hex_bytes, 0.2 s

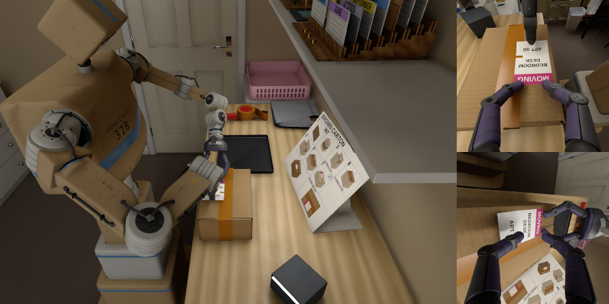R -68 709 766, 1 74 67, 1 -67 74, 30, tips 0 -24 146, 0 23 146. L -66 744 850, -2 64 -77, -100 0 2, 31, tips 0 24 146, 0 -24 147. Base. Camera 872, -1 60 80, 100 2 0

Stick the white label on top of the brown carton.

7FF8148A3800800800C208008008008008008007FC7FF7FC800800800B93800800800800800800800800800
